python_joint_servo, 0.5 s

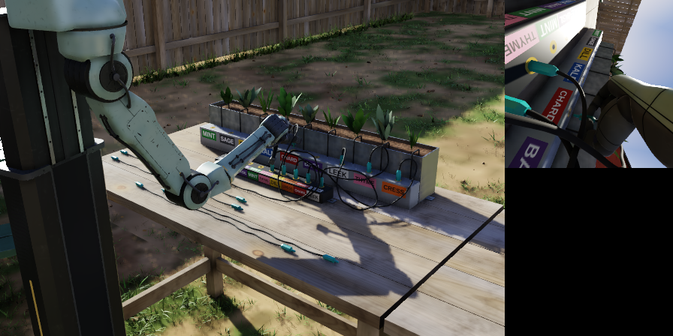R joints -75 26 84 43 -51 -113, 172 760 117, 31 84 -44, -93 37 6, 1, tips 22 40 129, 25 65 132, 8 54 75, -14 52 67. Torso joints 640. Base. Camera 981 -863 760, -48 79 -38, 86 51 -3
arm.servo_j([-1.313, 0.456, 1.467, 0.747, -0.888, -1.969])
arm.gripper.move(0.001)
arm.move_thumb(0.022, 0.040, 0.129)
arm.move_index(0.025, 0.065, 0.132)
arm.move_middle(0.008, 0.054, 0.075)
arm.move_ring(-0.014, 0.052, 0.067)
torso.move(0.640)
base.move(0.000, 0.000, 0.000)

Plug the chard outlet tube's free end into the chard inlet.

arm.servo_j([-1.306, 0.454, 1.445, 0.785, -0.882, -1.967])
arm.gripper.move(0.000)
arm.move_thumb(0.023, 0.051, 0.124)
arm.move_index(0.027, 0.054, 0.125)
